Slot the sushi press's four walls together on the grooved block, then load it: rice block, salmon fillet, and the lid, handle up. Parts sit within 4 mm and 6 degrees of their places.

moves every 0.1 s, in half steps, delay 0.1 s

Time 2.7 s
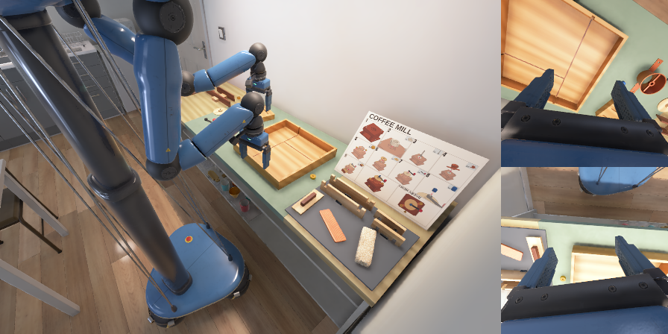C541 R499636411500600500422500562094e435600371 L505620492500600500421500562094e431581469

hold
B501500497
B502499491
B504499482
B507498472
B510498463
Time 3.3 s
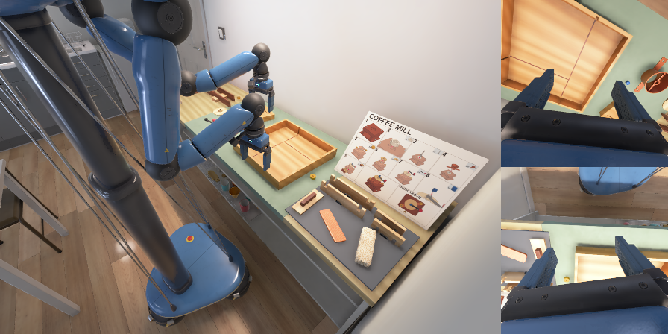C541 R500636408500600500424500565094e434600370 L510620489500600500424500565094e434581469

B512497456
B513497448
B514496441
B516495435
B517495431
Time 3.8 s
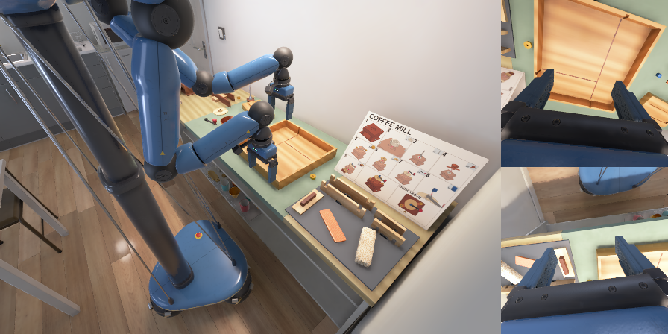C541 R506636393500600500438500579094e434600369 L531621470500600500438500579094e451581466

R501500498 B518495427
B518495423
B519494421
B520494421
B520494421
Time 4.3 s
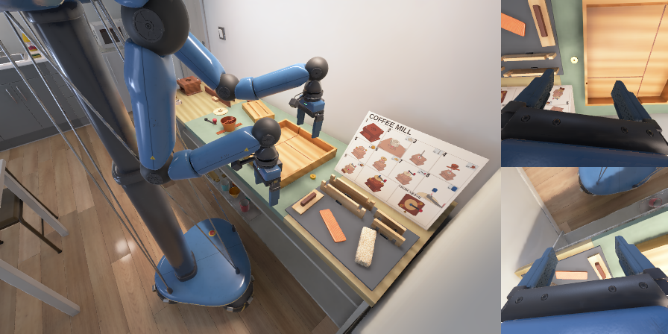C541 R508636369500600500464500593094e432600367 L554621435500600500464500593094e476580455

B519494422
B518495424
B517495428
B517495433
B516496438
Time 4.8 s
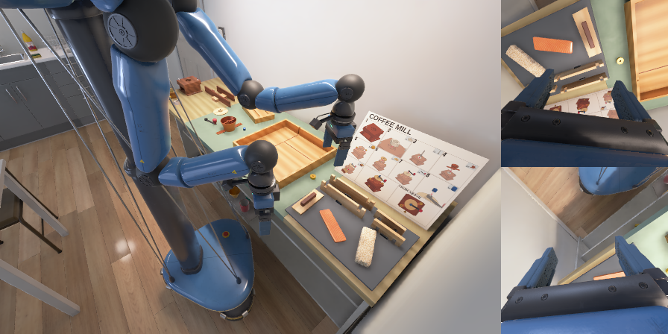C541 R503636345500600500492500600094e429600365 L567621395500600500492500600094e498580437

B514497444
B512497451
B510497460
B508498468
B505498476
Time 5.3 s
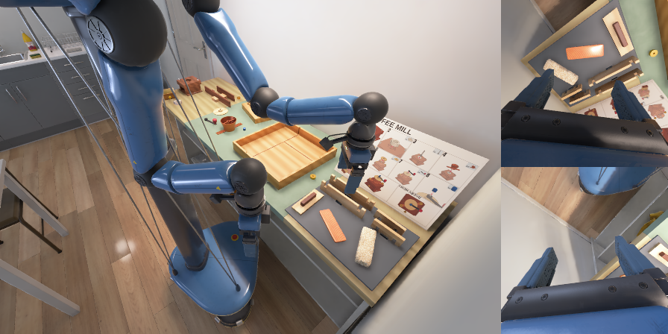C541 R497636331500600500511500599094e428600365 L568621368500600500511500599094e509580421

B503499485
hold
hold
hold
hold
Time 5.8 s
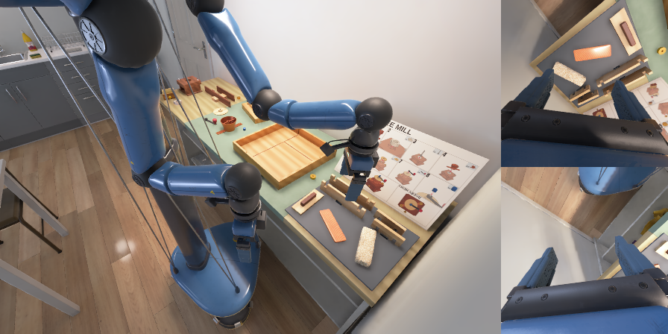C541 R494636329500600500515500599094e427600365 L567621363500600500515500599094e511580416

hold
hold
hold
R500508500e500508500 L500508500e500508500
R499522502e500522500 L499522502e500522500
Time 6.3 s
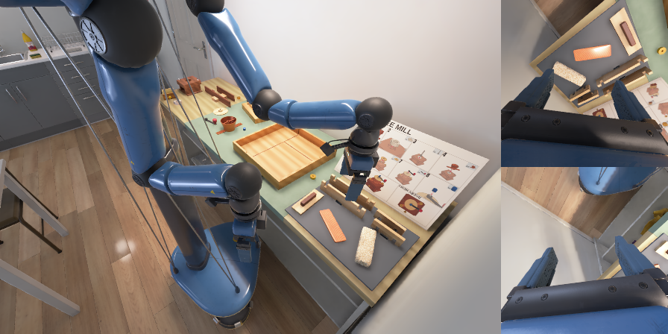C541 R495636328500600500515500599094e427600365 L568621363500600500515500599094e511580417

R499536502e500536500 L499536502e500536500
R500546500e499542502 L500546500e500542500
R500552500e497542501 L501552498e499544502
R500548500e497540501 L500548500e499542502
R500540500e500540500 L500540500e500540500
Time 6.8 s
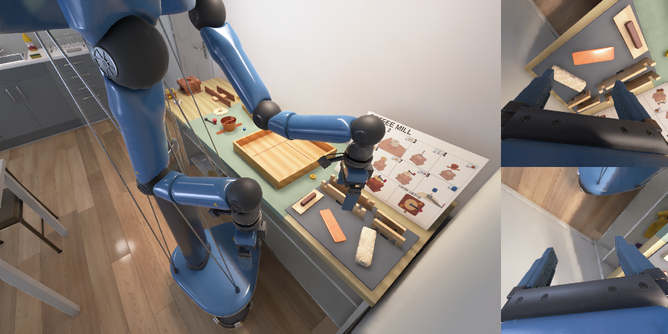C541 R494648329500600500515500599094e427610365 L568633363500600500515500599094e511590417

R500536500e500540500 L500536500e500540500
R500536500e500540500 L499536502e500540500
R500536500e500540500 L499536502e500540500
R500538500e500540500 L500540500e500540500
R500536500e500540500 L500536500e501540498
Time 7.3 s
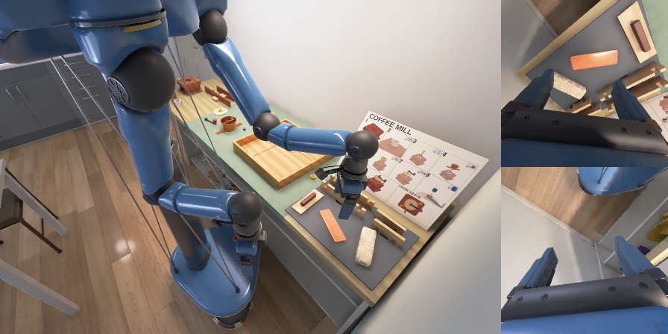C541 R495659329500600500515500599094e427621365 L568644363500600500515500599094e511601417

R500524500e504540497 L500524500e501536498
hold
hold
hold
hold
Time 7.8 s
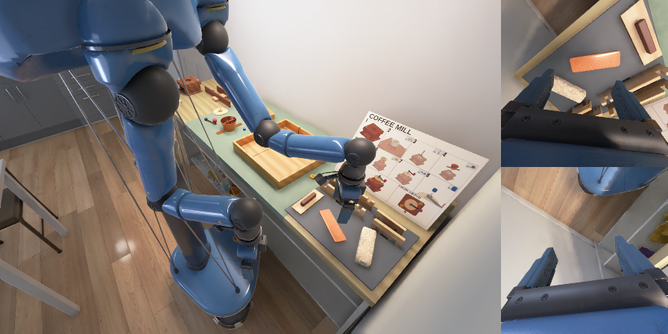C541 R495663329500600500515500599094e427628364 L568648363500600500515500599094e511608417

hold
R500502500 L505500509500502500460
L511500523500504500460
L519498538500514500460
L525498550500526500500
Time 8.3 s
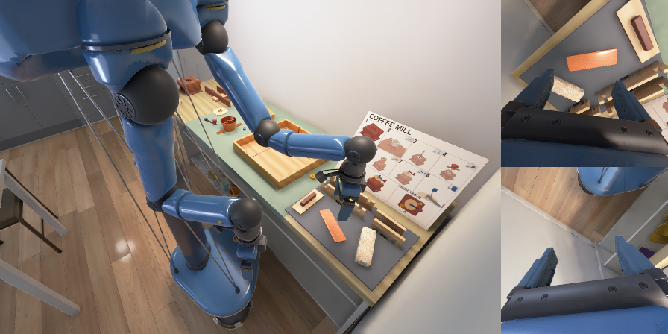C541 R495663329500600500515500599094e427628364 L569648367500600500518500598092e511608418

L526500553500534500460
L526500551500536500461
L525500550500536500500
L525500550500538500500
L525502550502538501500
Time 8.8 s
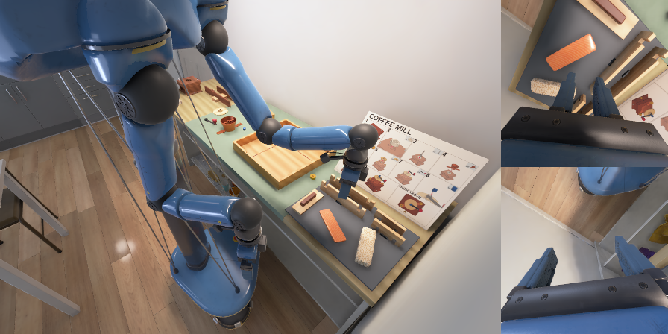C541 R495663329500600500515500599094e427628365 L576648381500600499549501587031e513611425

L526506551502536501500
L525510550500536500500
L524516547500536500500
L523530545501530498500
L519542538501522498500
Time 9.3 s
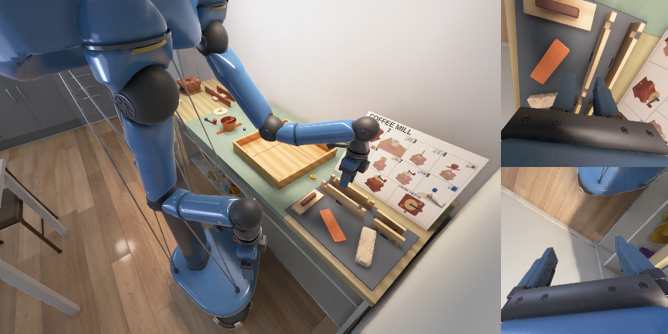C541 R495663329500600500515500599094e427628365 L584651394500600500576500565031e516612431

L511540523500512500500
L505528509
L501514503
hold
hold
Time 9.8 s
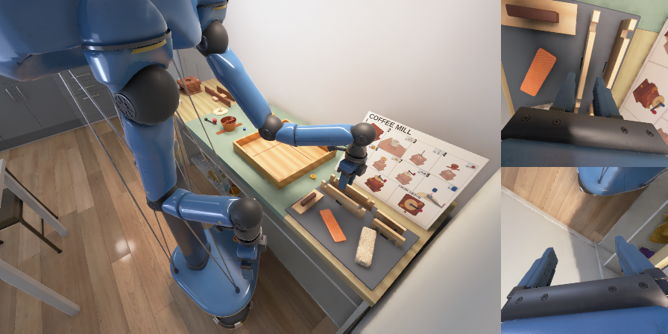C541 R495663329500600500515500599094e427628365 L586659399500600500580500559031e515613434

L501510498
L503524499
L503542499
L503558499
L501562498501500498500
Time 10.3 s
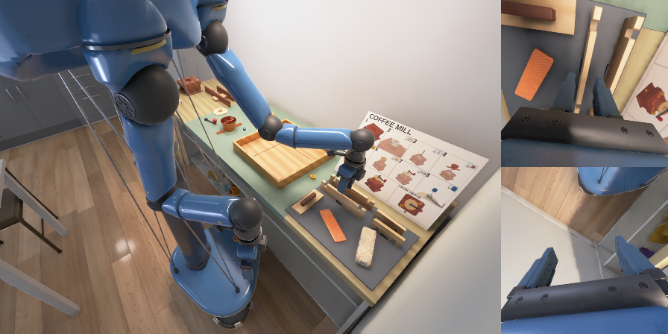C541 R495663329500600500515500599094e427628365 L586666399500600500580500560031e515613434

L500554500
L500538500
L500524500
L500512500
hold
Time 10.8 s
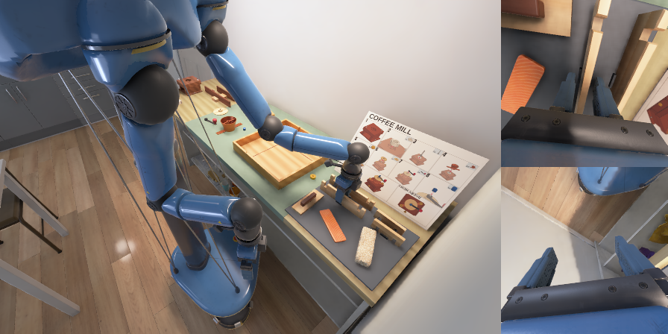C541 R495663329500600500515500599094e427628365 L586677398500600500580499560031e515614434

hold
hold
L497498501500500500469
hold
L500500500
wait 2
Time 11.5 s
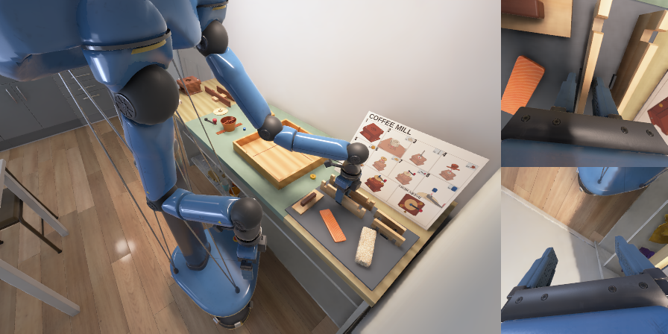C541 R495663329500600500515500599094e427628365 L586677398501600500580499559022e515614434

hold
hold
hold
L500492500
L500478500
L499462502
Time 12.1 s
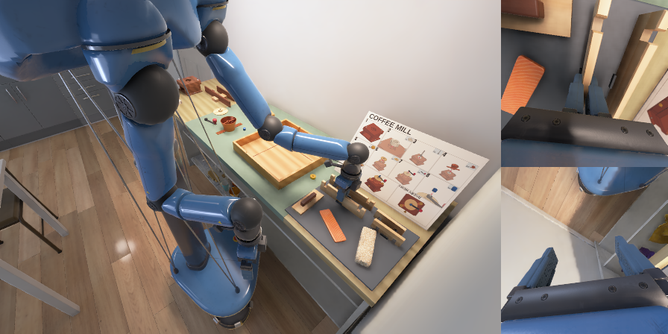C541 R495663329500600500515500599094e427628365 L586677398500600500580499559011e515614434

L497446505
L490434520
L479426543
L470432566500500500500
L463448584499502497500
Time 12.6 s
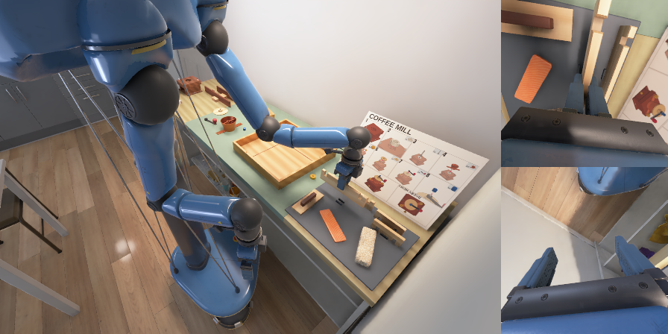C541 R495664329500600500515500599094e427628364 L584661403501600500580499560011e512616437

L458468595498502495500
L456482599499504488500
L458490600498504486500
L458496600502504487500
L455500601503504490500
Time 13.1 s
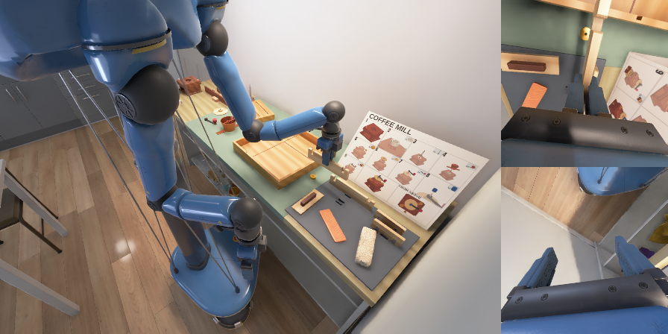C541 R495663329500600500515500599094e427628365 L573653429509600498582494557011e497626450

L455502601504504493500
L455502601504504495500
L455500601505504498500
L455500601507504499500
L454500602507504499500
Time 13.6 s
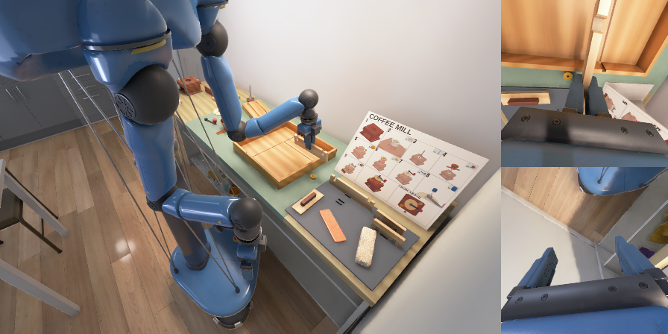C541 R495663329500600500515500599094e427628364 L561652456516599500583487554011e480631458

L454502602507504499500
L454502602506504501500
L454500602506504501500
L454500602506502501500
L454500602506502501500
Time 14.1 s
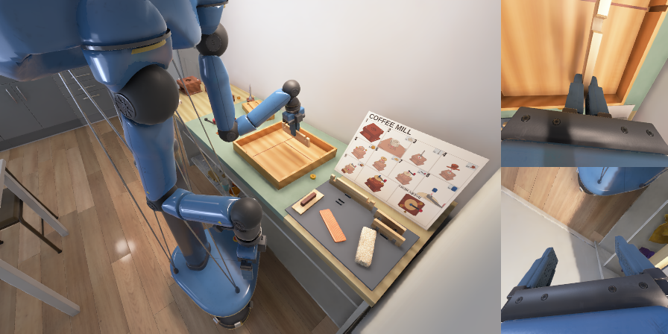C541 R495663329500600500515500599094e427628365 L548653484517599504585483550011e471632460

L454500602505504503500
L454502602504504502500
L455502601504504502500
L454500602504504502500
L454500602503504504500
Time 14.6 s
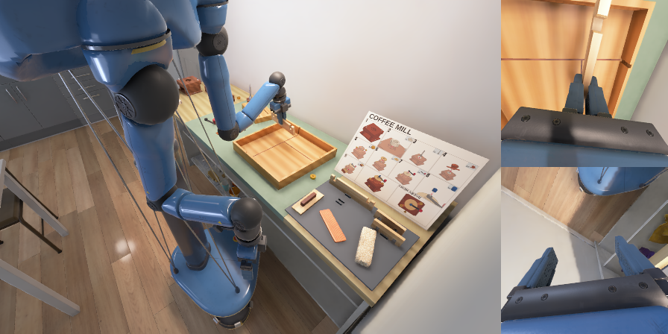C541 R495663329500600500515500599094e427628365 L535653512516598507587483546011e471632463

L454500602503504504500
L454500602
L454500602501504503500
L454500602
L454500602499504502500
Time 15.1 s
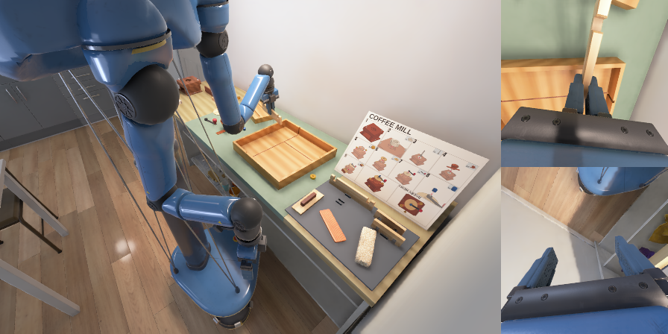C541 R495663329500600500515500599094e427628365 L522653540514599507589484543011e476630474

L455500601496506503500
L454500600494506504500
L453498602494504504500
L454498602497502501500
L455500601500502500500
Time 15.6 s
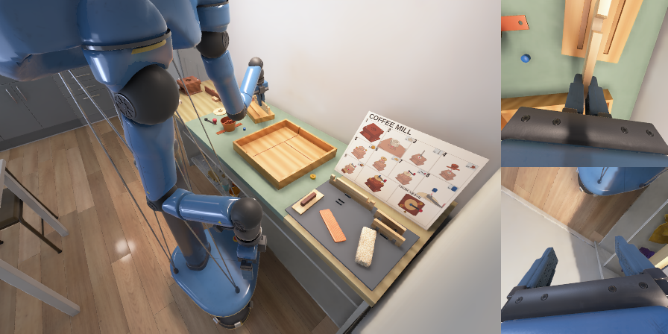C541 R495663329500600500515500599094e427628365 L510653567512599502591488539011e479623495

L456500594
L461498584
L473498565
L482500542
L490500524
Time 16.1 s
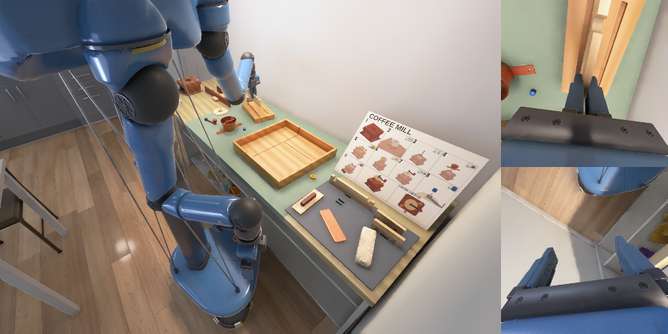C541 R494663329500600500515500599094e427628365 L499653590512599501592488538011e477613513

hold
L500498500500502500500
hold
hold
L500518500
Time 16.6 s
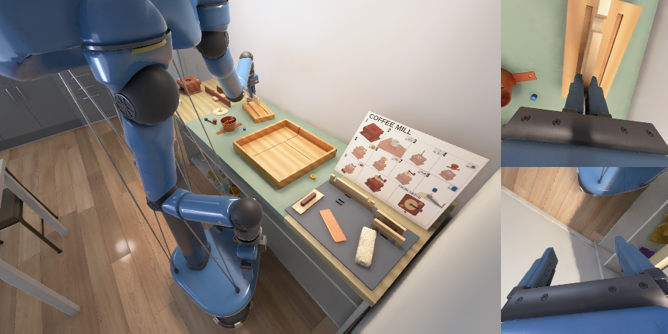C541 R495663329500600500515500599094e427628365 L497653593512599501592488538011e476611516

L500538500
L500546500
L500542500
L500532500
L498524499
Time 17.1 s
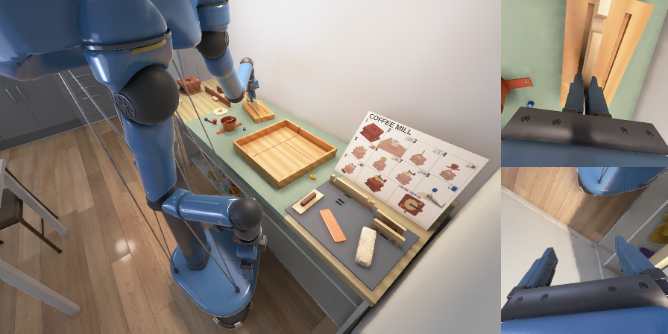C541 R495663329500600500515500599094e427628365 L497662594512599501592488538011e476612515

L499520497
L501520498
L500516500
L499512502
L497508501
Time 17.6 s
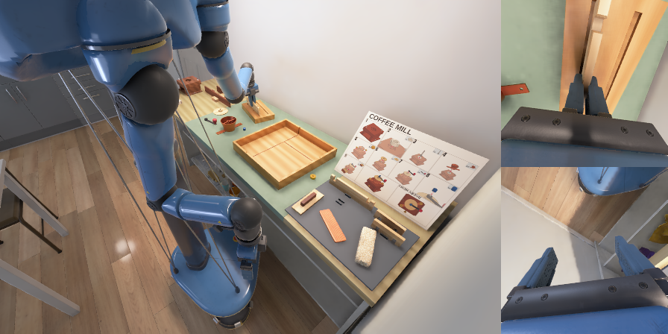C541 R495663329500600500515500599094e427628365 L497668593512599501592488538011e476612514

L496504500
L491502500
L490502502
L494504504499500502500
L498506504499498506500
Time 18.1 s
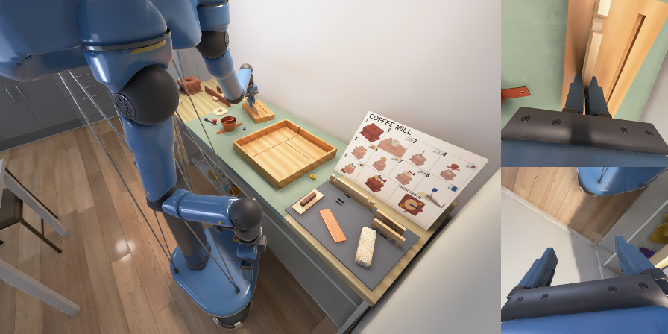C541 R495663329500600500515500599094e427628364 L496670594513599501592488537011e476613514

L501508503499498511500
L502508501498500513500
L502508501498500513500
L503508499499500511500
L503508499499500506500
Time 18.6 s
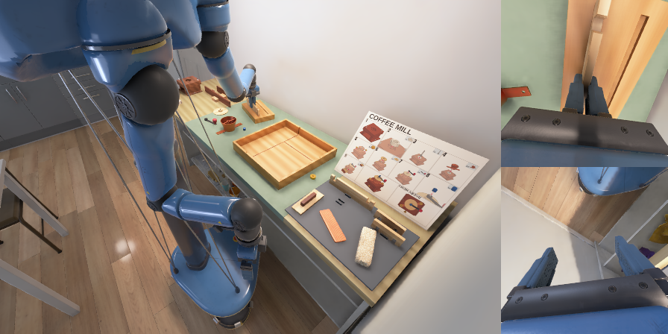C541 R495663329500600500515500599094e427628365 L497671594504600501592496538011e478611515

L502508501498500504500
hold
hold
hold
R499498502 L500506500500500500521
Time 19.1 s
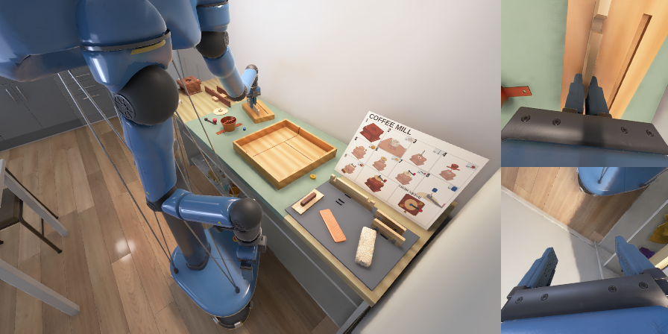C541 R494664328500600500515500599094e427628364 L497672594500600500593500538011e479610516

hold
hold
hold
hold
hold
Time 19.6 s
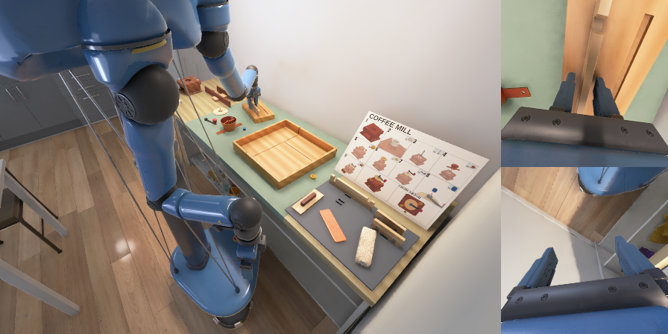C541 R494663329500600500515500599094e427628365 L497673594500600500593500538032e479610516

L500488500
L500470500
L502458496
L505456489
L516460472
